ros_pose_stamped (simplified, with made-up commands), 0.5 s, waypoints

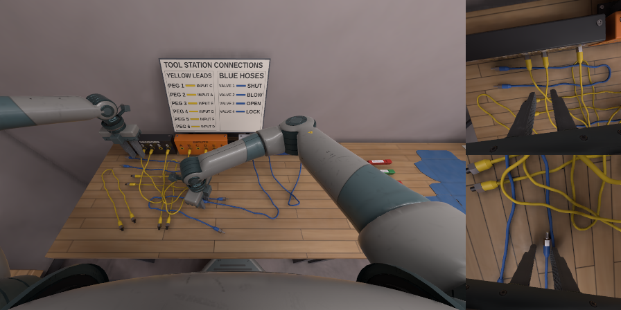R 400 126 18, 0 0 -100, 95 -31 0, 30. L 585 437 117, 0 0 -100, 0 -100 0, 30. Base. Head 0 52. Camera 131 3 702, 61 0 -79, 0 -100 0
right_pose: {position: {x: 0.3998, y: 0.1263, z: 0.0177}, orientation: {x: 0.809, y: 0.588, z: 0.000, w: 0.001}}
right_gripper: {position: 0.0303}
left_pose: {position: {x: 0.5853, y: 0.4369, z: 0.1169}, orientation: {x: 1.000, y: -0.001, z: 0.000, w: 0.002}}
left_gripper: {position: 0.0303}
base: {forward: 0.0000, left: 0.0000, turn_left: 0.000}
head: {pan: -0.001, tilt: 0.908}

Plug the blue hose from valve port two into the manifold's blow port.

right_pose: {position: {x: 0.3998, y: 0.1262, z: 0.0170}, orientation: {x: 0.809, y: 0.588, z: -0.001, w: 0.001}}
right_gripper: {position: 0.0004}
base: {forward: 0.0002, left: 0.0000, turn_left: 0.000}
